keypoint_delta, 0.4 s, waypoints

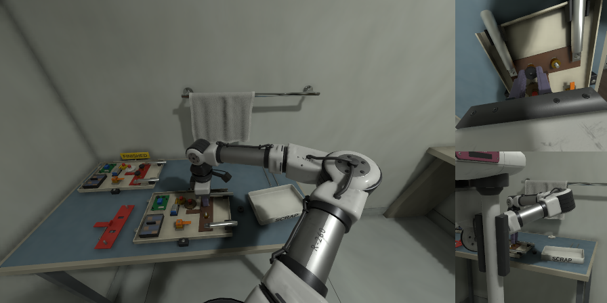R -84 484 382, 1 100 0, 4 0 -100, 22. Base. Camera 520, 0 56 83, 100 0 0

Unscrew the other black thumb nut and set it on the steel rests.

R500499500481500482519500518 B500500500
